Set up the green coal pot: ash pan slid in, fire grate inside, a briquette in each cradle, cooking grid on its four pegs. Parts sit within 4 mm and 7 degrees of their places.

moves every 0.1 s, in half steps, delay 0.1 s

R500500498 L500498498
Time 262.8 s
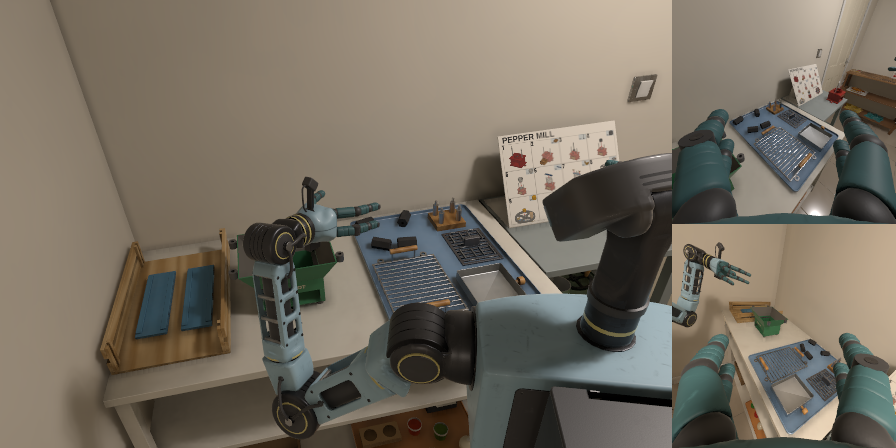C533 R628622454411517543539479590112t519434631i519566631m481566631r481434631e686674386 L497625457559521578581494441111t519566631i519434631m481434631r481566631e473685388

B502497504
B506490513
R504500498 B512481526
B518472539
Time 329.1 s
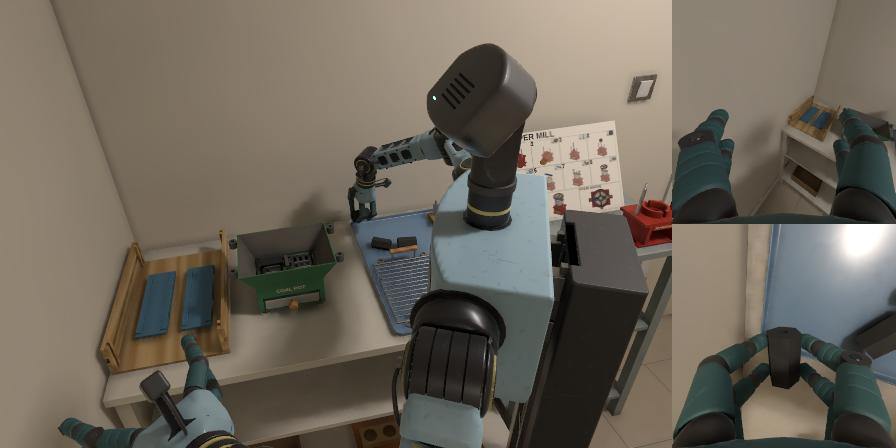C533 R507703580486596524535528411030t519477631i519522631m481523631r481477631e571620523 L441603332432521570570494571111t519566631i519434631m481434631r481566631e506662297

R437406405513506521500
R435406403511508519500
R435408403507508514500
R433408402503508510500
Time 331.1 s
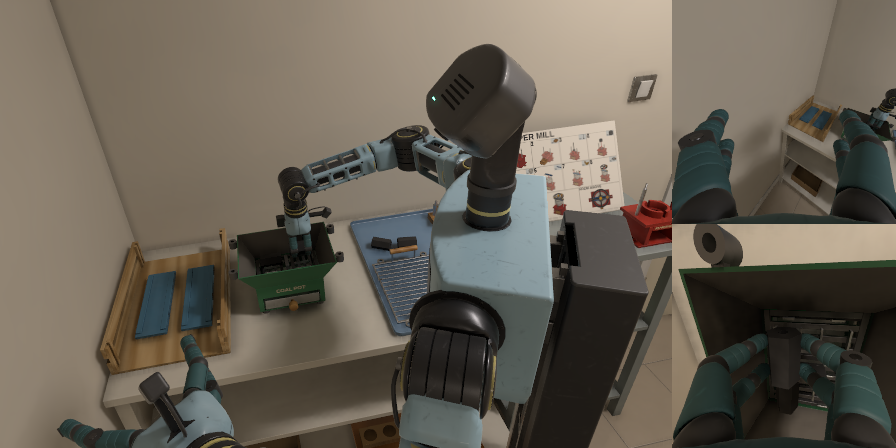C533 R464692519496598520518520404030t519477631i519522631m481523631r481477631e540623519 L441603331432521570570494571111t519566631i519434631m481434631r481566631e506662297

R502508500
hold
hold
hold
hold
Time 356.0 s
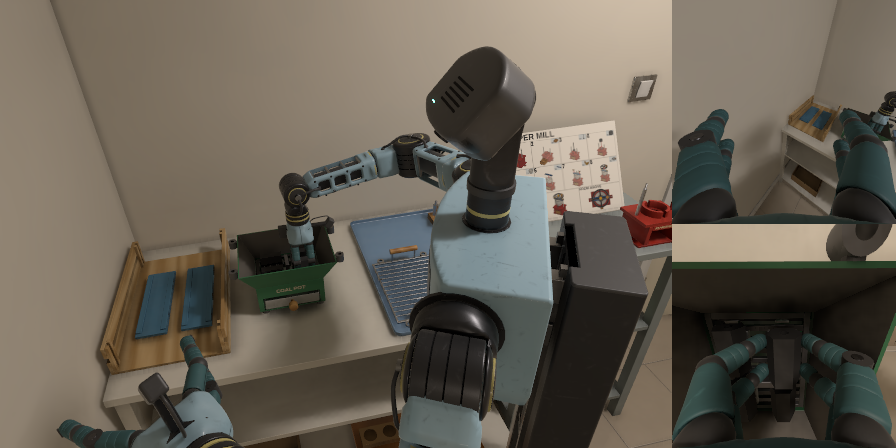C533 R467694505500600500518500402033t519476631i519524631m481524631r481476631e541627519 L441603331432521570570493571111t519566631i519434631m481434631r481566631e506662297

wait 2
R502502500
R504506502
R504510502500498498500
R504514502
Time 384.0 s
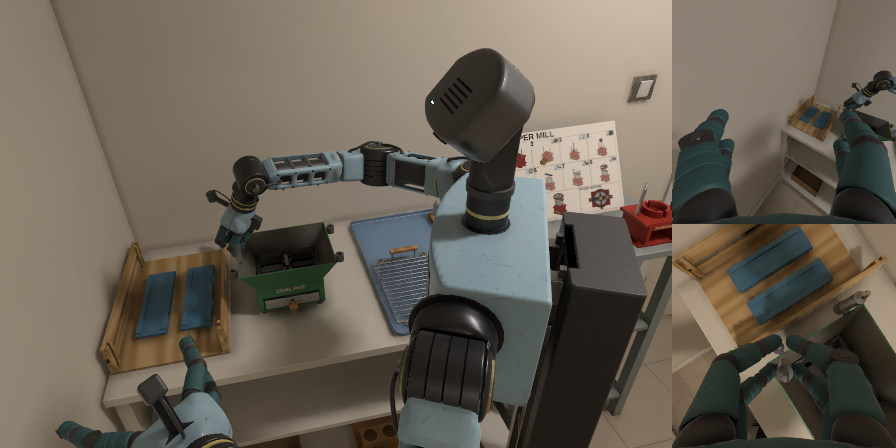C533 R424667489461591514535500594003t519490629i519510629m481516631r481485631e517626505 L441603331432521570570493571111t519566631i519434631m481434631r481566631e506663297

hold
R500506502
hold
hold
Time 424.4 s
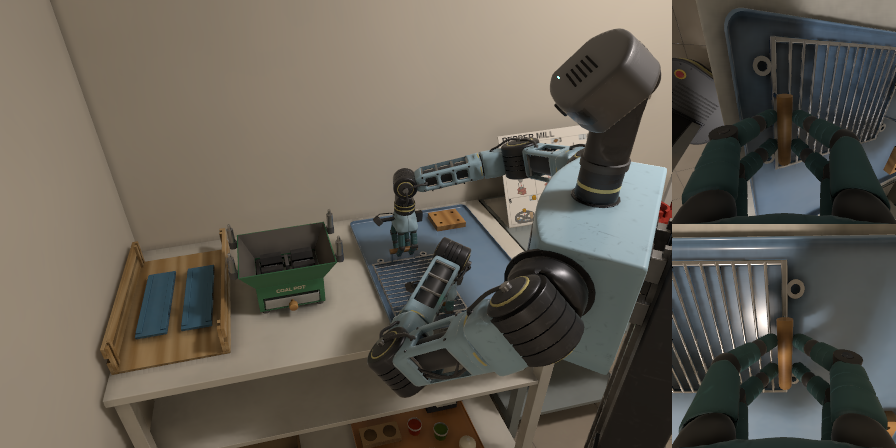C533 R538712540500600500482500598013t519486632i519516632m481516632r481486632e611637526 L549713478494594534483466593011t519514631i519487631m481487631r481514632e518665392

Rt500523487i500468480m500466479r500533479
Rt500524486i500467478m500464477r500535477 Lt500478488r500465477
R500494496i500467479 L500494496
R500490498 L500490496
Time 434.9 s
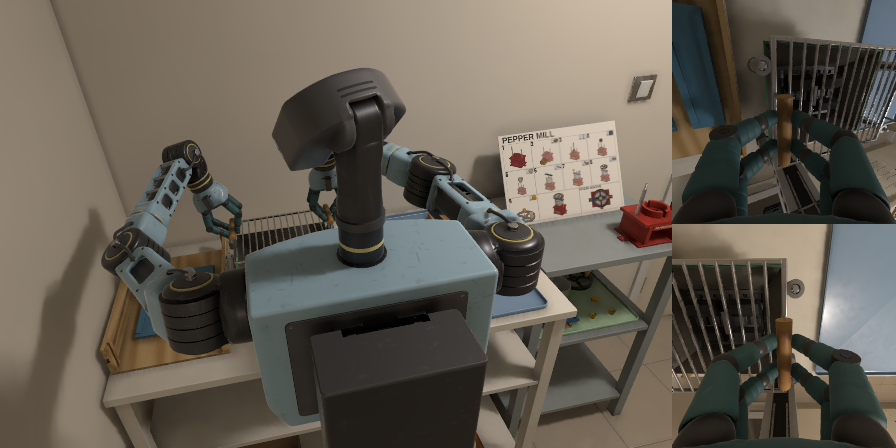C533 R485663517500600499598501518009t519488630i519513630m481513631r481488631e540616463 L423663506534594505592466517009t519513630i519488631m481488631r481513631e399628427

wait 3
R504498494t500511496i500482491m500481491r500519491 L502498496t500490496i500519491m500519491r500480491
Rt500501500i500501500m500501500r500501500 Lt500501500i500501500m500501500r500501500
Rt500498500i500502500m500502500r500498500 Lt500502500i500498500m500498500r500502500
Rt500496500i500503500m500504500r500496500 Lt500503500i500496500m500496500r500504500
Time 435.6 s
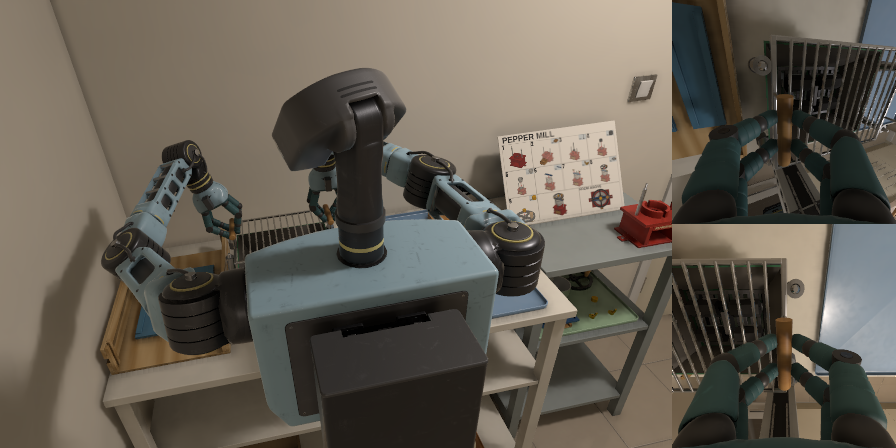C533 R485663516500600499598501518012t519487631i519515630m481515631r481487631e540616463 L423663505534594505592466517012t519515630i519487631m481487631r481515631e399628427

Rt500491500i500508500m500508500r500491500 Lt500507500i500491499m500491499r500508499
Rt500491500i500509500m500508500r500491500 Lt500509501i500491500m500491500
Rt500494500i500505500m500505500r500494500 Lt500505501i500494500m500494500r500505500
Rt500498500
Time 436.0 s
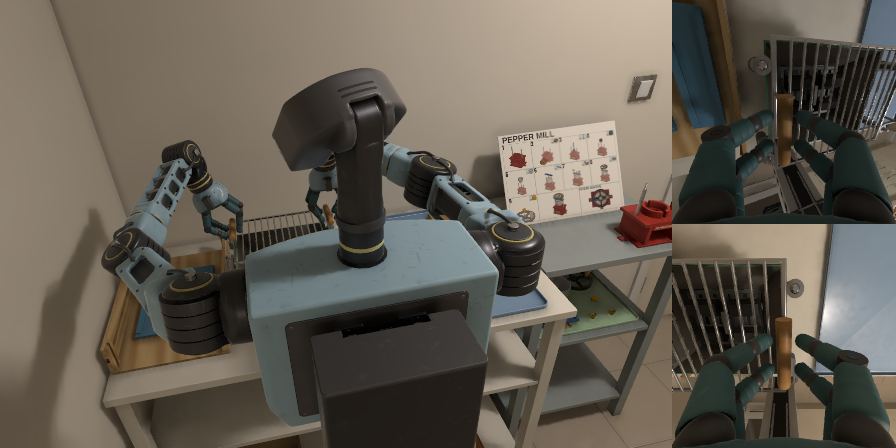C533 R485663516500600499598501518029t519478631i519522631m481522631r481478631e540616463 L423663505534594505592466517028t519523631i519479631m481478631r481522631e399628427

hold
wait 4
R502500498
hold
hold
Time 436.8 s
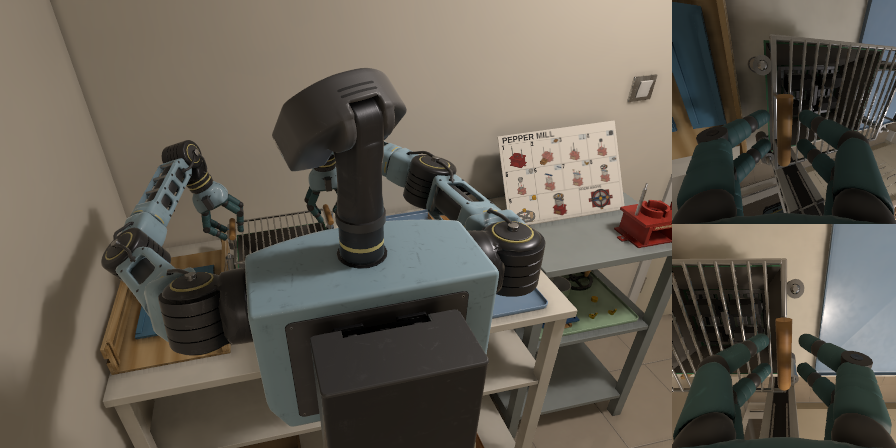C533 R485663516500600499598501518030t519477631i519523631m481523631r481477631e540616463 L423663505534594505592466517029t519523631i519477631m481477631r481523631e399628427

hold
R504492496 L504492496
R504484494 L504486496
R506470492 L504470494
R509456488t500494500i500506500m500507500r500494500 L505456490t500506500i500494500m500494500r500506500
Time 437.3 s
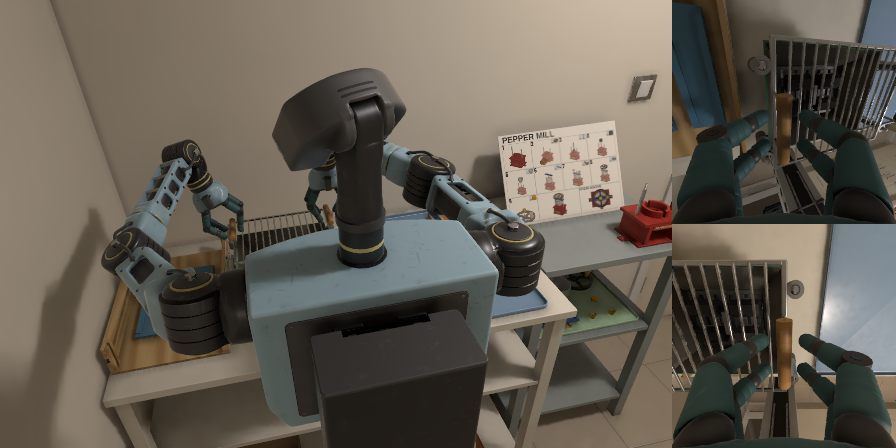C533 R485662516500600499598501518030t519477631i519523631m481523631r481477631e540615463 L423662505534594505592466517029t519523631i519477631m481477631r481523631e399628427

R517440475t500485500i500515500m500515500r500485500 L505438472t500515500i500485500m500485500r500515500
R528428459 L508426452
R541418436i500510500 L512418427500500502500i500490500
R552414421e590460509 L517414407e450474451
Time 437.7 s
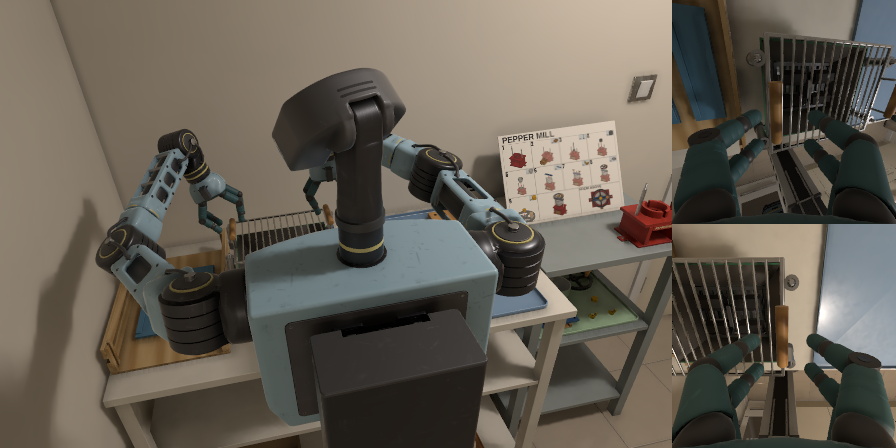C533 R487652513499600499598501518055t519464631i519535631m481535631r481465631e548612465 L424652501534594506592466517055t519536631i519465631m481465631r481535631e395625424

R557418413e594446501 L517418399e447462443
R556428415e584438494 L517428403
R546446432e561448491 L514446423
R532462454e538464492 L511462446e481480475
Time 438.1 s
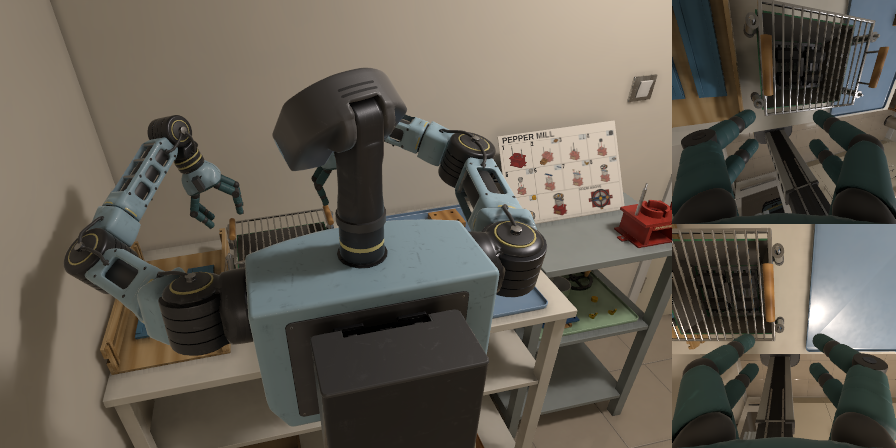C533 R496639499499600501598501518060t519462631i519538631m481537631r481462631e563603464 L426639486532594507593467517059t519538631i519463631m481463631r481538631e387620415

R517480475e516480495 L506478470
hold
hold
hold
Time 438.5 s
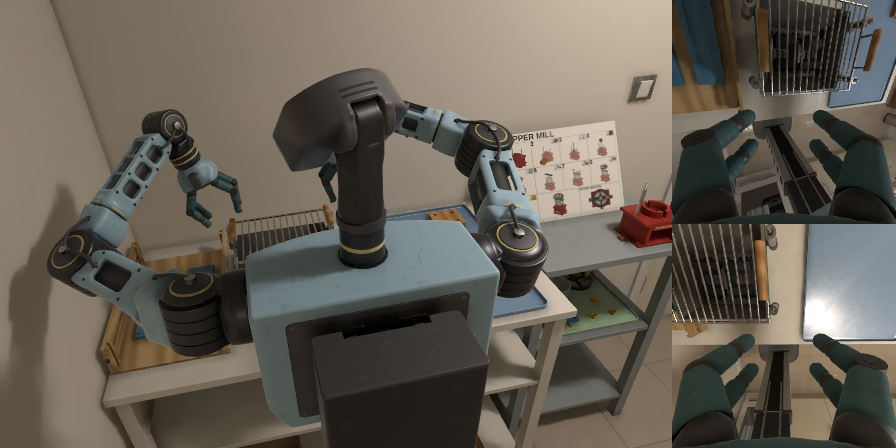C533 R498636495499600499598501518060t519462631i519538631m481537631r481462631e566601464 L427636481533594506593467517059t519538631i519462631m481463631r481538631e386619413

hold
R504498496
hold
hold
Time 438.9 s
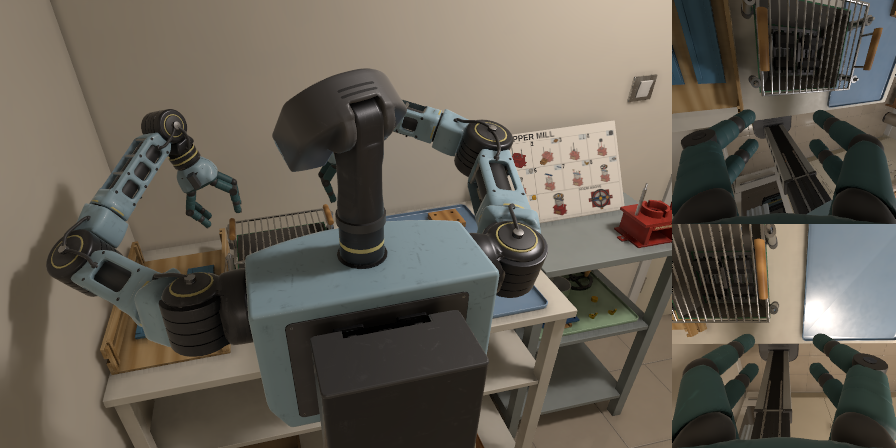C533 R499636495500600499598501518060t519462631i519538631m481537631r481462631e566601464 L427636481533594505593466517059t519538631i519462631m481463631r481538631e386619413

L502498500
hold
hold
hold
hold
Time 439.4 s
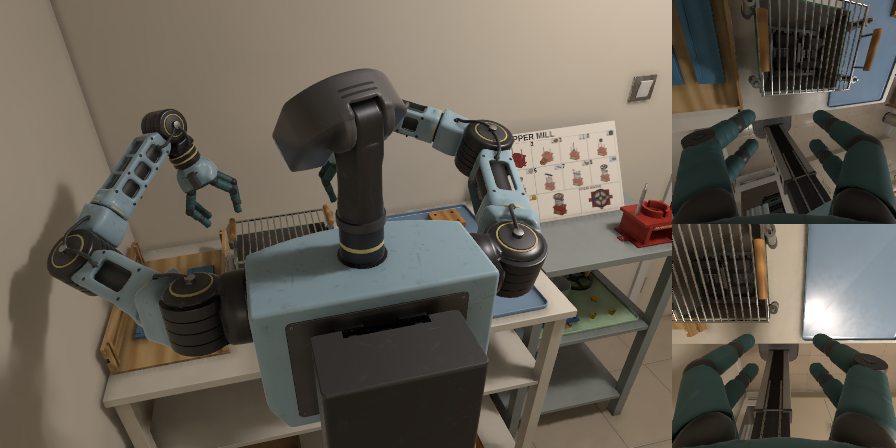C533 R499636495500600499598501518060t519462631i519538631m481537631r481462631e566601464 L427636481533594505593466517059t519538631i519462631m481463631r481538631e386618413

hold
hold
hold
hold
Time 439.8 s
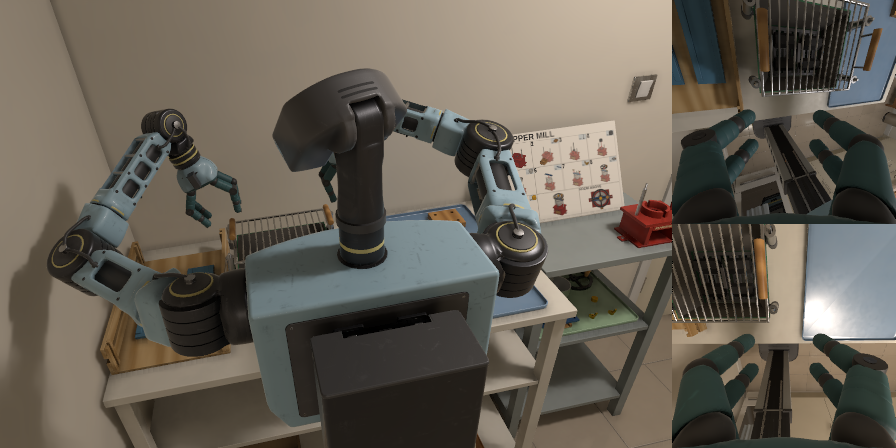C533 R499636495500600499598501518060t519462631i519538631m481537631r481462631e566601464 L427636481533594505593466517059t519538631i519462631m481463631r481538631e386618413

hold
hold
hold
hold
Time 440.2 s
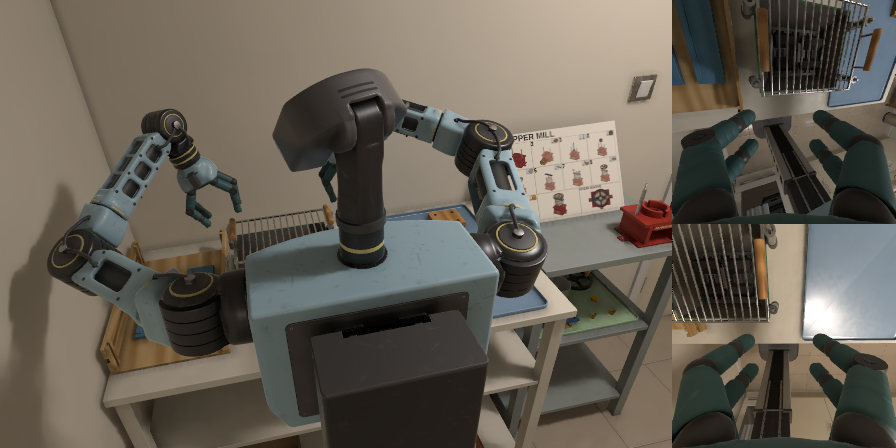C533 R499636495500600499598501518060t519462631i519538631m481537631r481462631e566601464 L427636481533594505593466517059t519538631i519462631m481463631r481538631e386618413

done
